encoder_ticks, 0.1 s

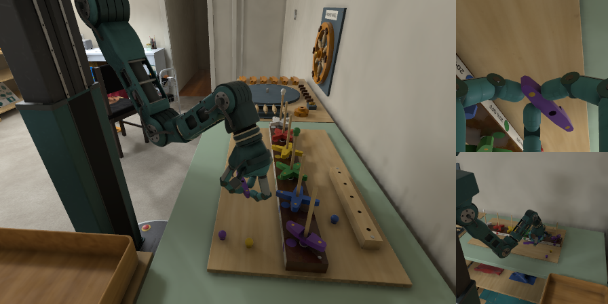R joints 29 23 103 -6 -95 -162, 468 -205 71, -4 16 -99, -68 72 14, 19, tips 0 -17 136, 17 10 137, -14 8 137. Torso joints 647. Base. Camera 476 -694 476, -10 85 -51, 99 11 -1
2375,2311,3224,1981,969,202,19,0,-17,136,17,10,137,-14,8,137,647,0,0,2048

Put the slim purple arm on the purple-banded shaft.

2381,2379,3177,1923,939,275,4,0,-16,135,12,6,134,-11,7,136,647,0,0,2048
